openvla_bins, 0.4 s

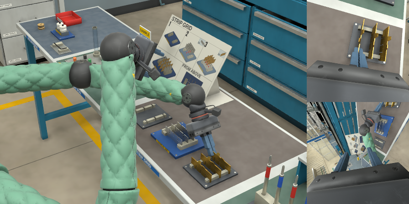R 4 -110 1301, 44 9 89, -41 91 11, 56. L 205 176 1582, 32 95 -1, -85 28 -45, 2. Camera 1026, 0 -85 -53

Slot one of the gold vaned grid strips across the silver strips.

128 128 128 128 128 128 130 128 123 126 128 128 128 0
